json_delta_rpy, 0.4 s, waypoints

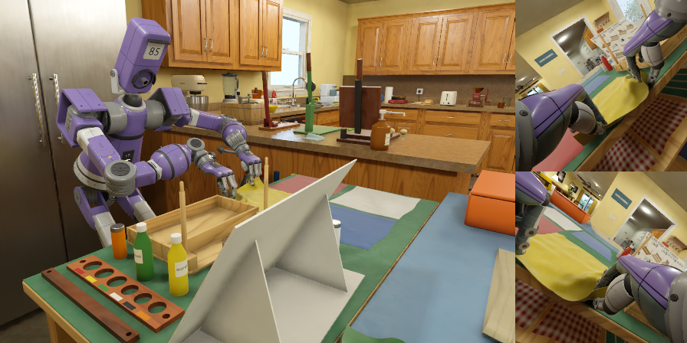R 548 83 21, 32 0 -95, 95 0 32, 10, tips 15 34 124, 24 58 125, 6 60 125, -10 40 66. L 529 241 29, 32 -11 -94, -88 32 -34, 0, tips 9 -41 125, 18 -47 124, 6 -45 63, -10 -43 55. Base. Camera 1345 -767 424, -60 76 -26, 79 62 1

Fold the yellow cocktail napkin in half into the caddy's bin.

{"right": {"position": {"x": 0.8, "y": -0.2, "z": 0.6}, "rotation": {"roll": -0.1, "pitch": -0.4, "yaw": 0.0}, "grip": 0.00, "thumb": {"thumb_x": 0.1, "thumb_y": 5.9, "thumb_z": 0.1}, "index": {"index_x": -0.1, "index_y": -6.7, "index_z": -0.1}, "middle": {"middle_x": 0.0, "middle_y": -7.8, "middle_z": 0.0}, "ring": {"ring_x": 0.0, "ring_y": 0.1, "ring_z": 0.5}}, "left": {"position": {"x": -0.1, "y": 0.4, "z": -0.3}, "rotation": {"roll": -0.1, "pitch": 0.0, "yaw": 0.4}, "thumb": {"thumb_x": 7.3, "thumb_y": -16.9, "thumb_z": -5.2}, "index": {"index_x": 1.6, "index_y": 11.0, "index_z": -4.8}, "middle": {"middle_x": 0.0, "middle_y": 0.0, "middle_z": -0.1}, "ring": {"ring_x": 0.0, "ring_y": 0.4, "ring_z": 0.3}}, "base": {"forward": 0.5, "left": 0.1, "turn_left": 0.0}}
